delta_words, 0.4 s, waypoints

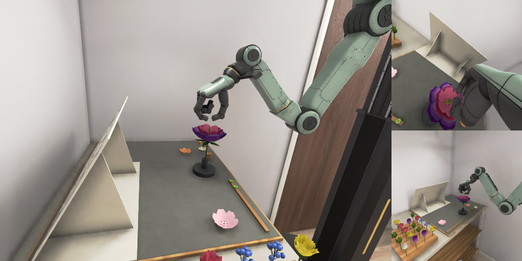R 65 173 662, 0 100 0, -97 0 -26, 3, tips 22 40 129, 24 72 131, 8 52 89, -13 48 79. Base. Camera 391, 3 31 95, 100 -9 0

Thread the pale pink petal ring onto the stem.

R up 8 tipaway 0 open 1t500498502i499502503m500500500r500500500 B500500500
